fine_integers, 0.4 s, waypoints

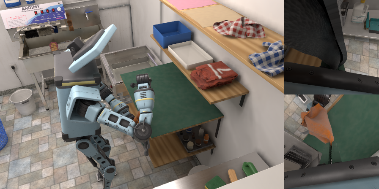R 390 -159 1096, 17 17 -97, 46 86 23, 4. L 340 -191 715, 30 -72 -63, -95 -14 -29, 8. Base. Camera 59 -1253 2092, 20 75 -64, 95 -30 -5
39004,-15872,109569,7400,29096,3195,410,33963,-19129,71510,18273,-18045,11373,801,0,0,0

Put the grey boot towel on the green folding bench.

38250,-16049,112067,7373,29124,3122,0,28093,-6925,76944,18812,-18451,8688,1,1,4,-1
